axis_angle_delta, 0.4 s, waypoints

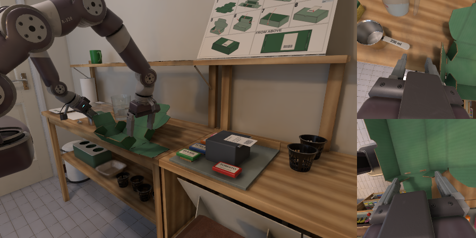R 506 -127 876, 1 26 -97, 100 1 1, 94. L 491 206 876, 68 0 -74, 1 -100 0, 50. Base. Camera 10 -759 1134, 73 63 -27, 64 -76 -3

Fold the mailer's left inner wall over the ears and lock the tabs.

right position: -0.6 0.0 -1.6; rotation: -0.29 -0.39 0.87 0.1; gripper: 9.4
left position: 0.0 0.0 -0.1
base: 0.0 0.0 0.0
